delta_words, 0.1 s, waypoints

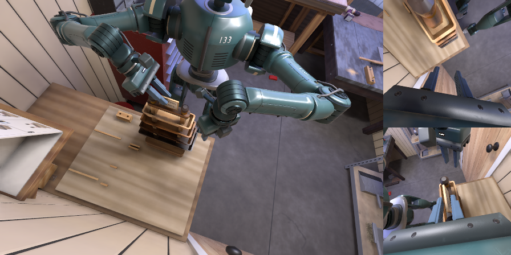R -28 457 316, 67 71 -23, -32 0 -95, 18. L 127 514 223, 0 100 0, 90 0 44, 38. Base. Camera 828, 11 90 43, 99 -12 0

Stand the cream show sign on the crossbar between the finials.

R left 29 up 34 away 10 tipaway 0 L right 0 tipaway 0 B500500500
